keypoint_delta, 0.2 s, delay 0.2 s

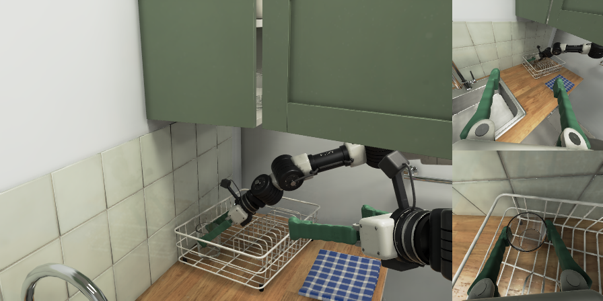R -72 650 1265, -74 65 16, 21 1 98, 79. L 162 307 631, -39 30 87, 92 5 40, 124. Camera 742, -1 28 96, 100 2 0

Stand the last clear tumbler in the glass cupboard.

R504481498503500517496500484 L500500500
